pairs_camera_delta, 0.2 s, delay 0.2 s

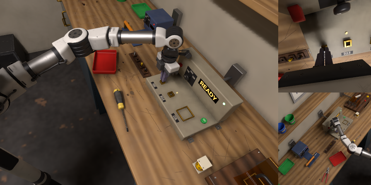R 115 -68 821, -7 61 79, 42 73 -53, 5. Camera 677, 8 -60 -80

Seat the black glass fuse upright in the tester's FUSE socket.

position x=+0 y=+1 z=+2 rotation rx=-0.1 ry=-0.1 rz=+0.1 grip=+19
